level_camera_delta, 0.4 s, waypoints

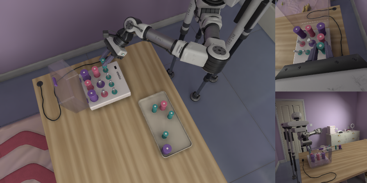R -165 827 517, -65 65 -39, -51 1 86, 22. Base. Camera 959, 0 92 40, 100 0 0

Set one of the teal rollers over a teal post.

R499536501500500500478 B500500500
